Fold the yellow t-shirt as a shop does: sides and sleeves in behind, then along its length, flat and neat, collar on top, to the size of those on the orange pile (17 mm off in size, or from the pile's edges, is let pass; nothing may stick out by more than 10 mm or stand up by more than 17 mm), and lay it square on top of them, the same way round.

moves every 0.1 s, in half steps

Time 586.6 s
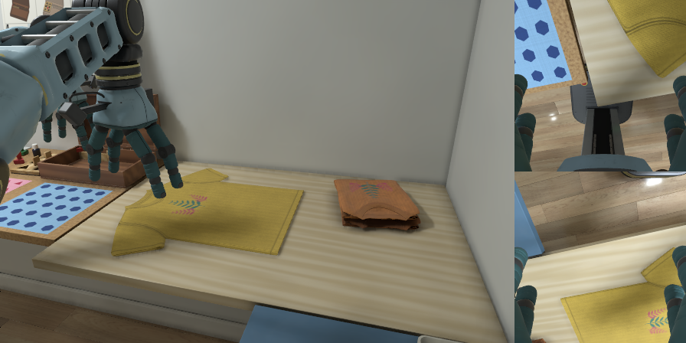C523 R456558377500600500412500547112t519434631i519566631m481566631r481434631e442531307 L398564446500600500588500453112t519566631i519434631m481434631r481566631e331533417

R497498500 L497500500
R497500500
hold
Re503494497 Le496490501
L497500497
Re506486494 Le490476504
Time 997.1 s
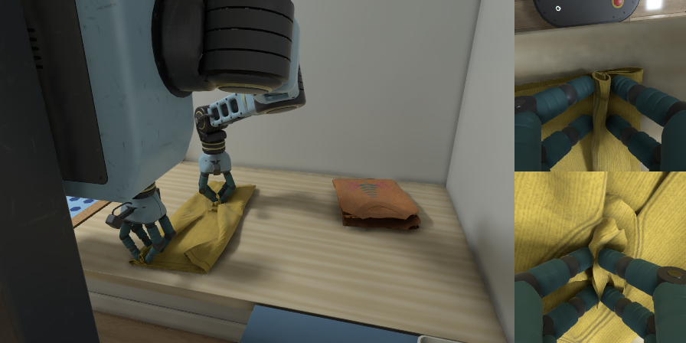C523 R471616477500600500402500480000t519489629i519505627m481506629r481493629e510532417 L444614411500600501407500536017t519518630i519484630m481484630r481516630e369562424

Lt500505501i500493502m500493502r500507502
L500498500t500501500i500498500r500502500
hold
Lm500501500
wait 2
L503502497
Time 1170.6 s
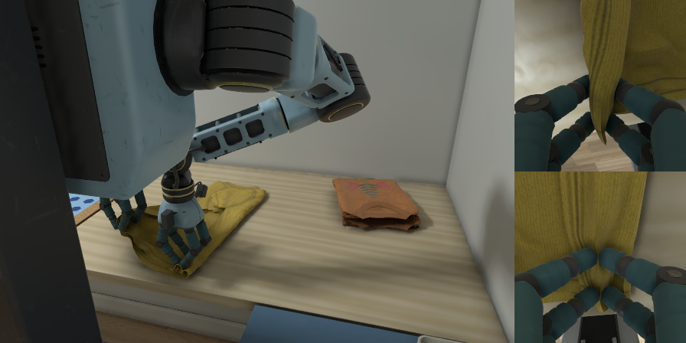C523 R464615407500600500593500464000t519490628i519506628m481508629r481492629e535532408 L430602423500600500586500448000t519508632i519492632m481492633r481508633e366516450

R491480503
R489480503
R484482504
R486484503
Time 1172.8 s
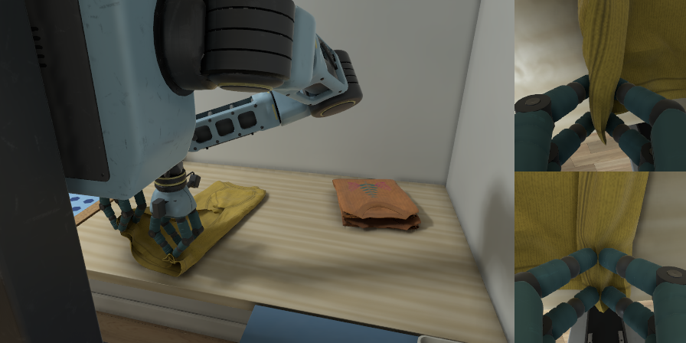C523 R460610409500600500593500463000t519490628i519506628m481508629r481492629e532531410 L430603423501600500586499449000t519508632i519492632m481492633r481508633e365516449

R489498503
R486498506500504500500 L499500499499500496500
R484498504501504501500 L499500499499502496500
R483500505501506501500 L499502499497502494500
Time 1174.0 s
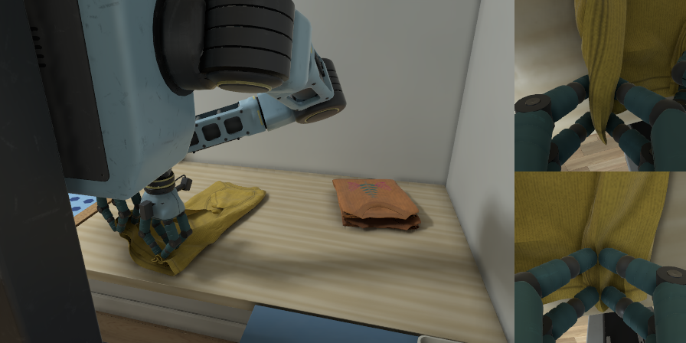C523 R454613412500600500590500457000t518490628i519506628m481508629r481492629e526534412 L429603423508600496585491448000t519508632i519492632m481492633r481508633e359516447

R499508499 L499500499500500497500
hold
hold
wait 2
R501496499
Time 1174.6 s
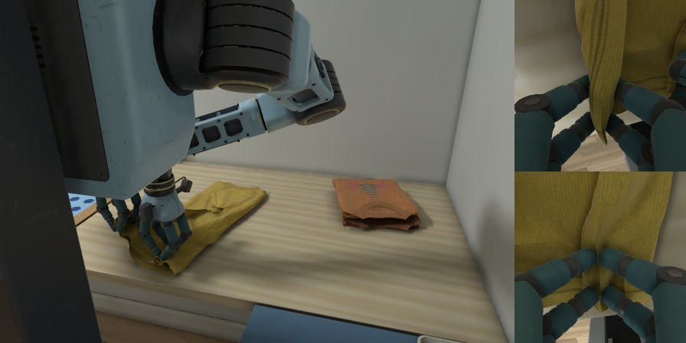C523 R453614412499600500590501456000t518490628i519506628m481508629r481492629e526535412 L428603423510599496585490448000t519508632i519492632m481492633r481508633e358516446

R501494499
R501490499
R500488497
R501484499
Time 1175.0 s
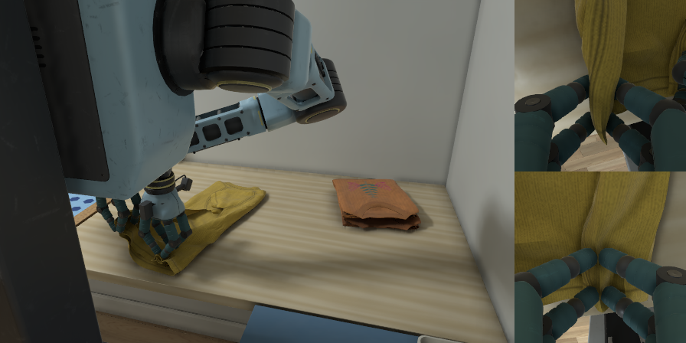C523 R453612412499600500590501456000t518490628i519506628m481508629r481492629e527534412 L429603423510599496585490448000t519508632i519492632m481492633r481508633e358516446

R503482497
R503480497
R503478497
R501478499499502499500
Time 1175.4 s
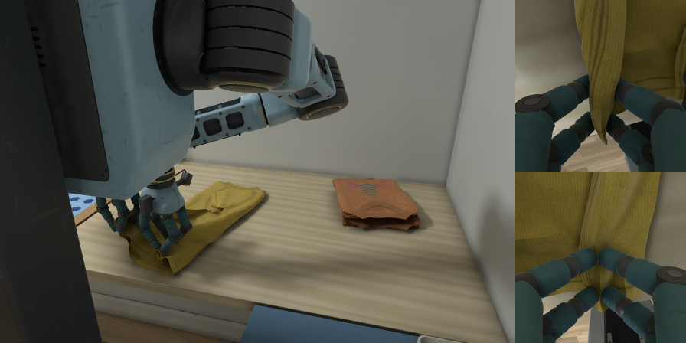C523 R454609412499600500590501456000t518490628i519506628m481508629r481492629e527533412 L429603423510599496585490448000t519508632i519492632m481492633r481508633e358516446

R501480499
R501482499
R503484497500502500500
R503488497
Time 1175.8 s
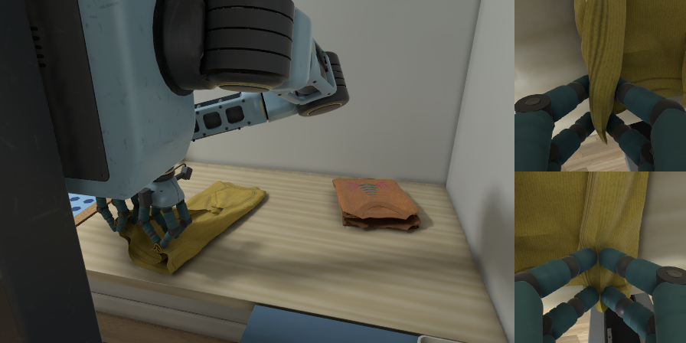C523 R454606412500600500589500455000t518490628i519506628m481508629r481492629e528531413 L428603423510599496585490448000t519508632i519492632m481492633r481508633e358516446

R503490497
R501494499
hold
hold
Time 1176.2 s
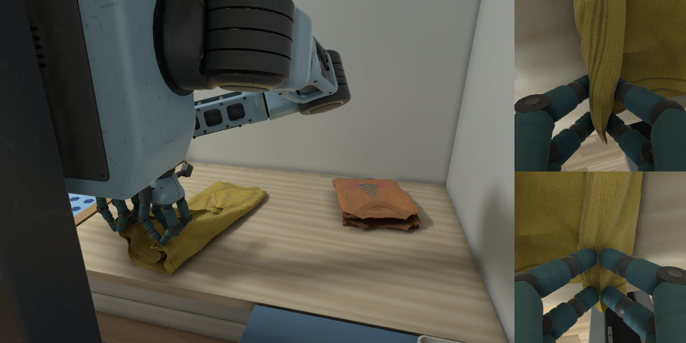C523 R454605412500600500589500454000t518490628i519506628m481508629r481492629e528531413 L429603423510599496585490448000t519508632i519492632m481492633r481508633e358516446

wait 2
R500500497503500503500
R499502499504500507500
R496504499504500510500 L500498497499500499500
R496504499504500513500
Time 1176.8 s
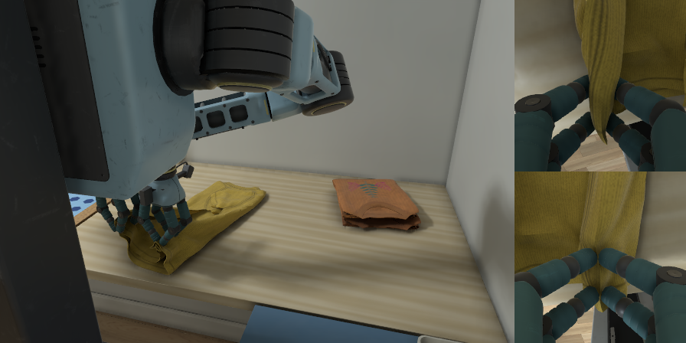C523 R454605412496600501589504455000t518490628i519506628m481508629r481492629e530531412 L429603423510599496585489449000t519508632i519492632m481492633r481508633e358516446

R494506500506500514500 L499500499499500496500
R497508500508502517500
R496512499508500520500 L499500499499500496500
R497514497508500523500 L499500499499500496500
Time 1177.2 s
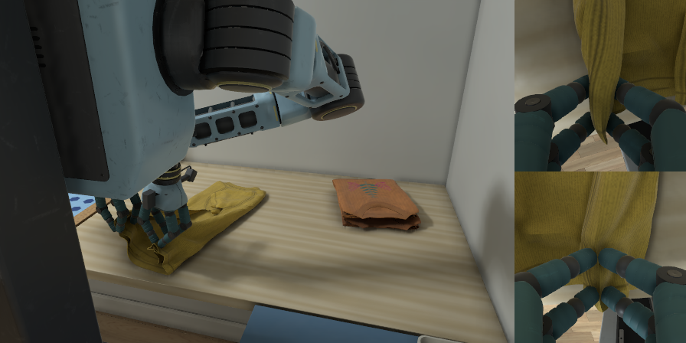C523 R453606412487599505588514455000t518490629i519506628m481508629r481492629e534532409 L428603423512599495585487449000t519508632i519492632m481492633r481508633e356516446

R497518497508500526500 L499500499499500496500
R500520497510500524500 L499500499499500496500
R503526497508500520500 L499500499499500496500
R506528497 L499500499499500496500
